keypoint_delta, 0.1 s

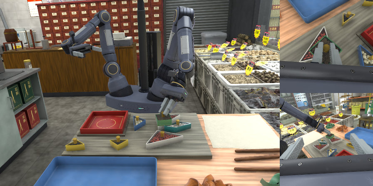R -272 172 1155, 74 7 -67, -67 7 -74, 110. L 81 395 840, -53 68 -51, -70 0 72, 14. Camera 538, -2 34 94, 100 5 0

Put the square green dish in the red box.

R500500500500500500500500500 L472500511494499513469499530
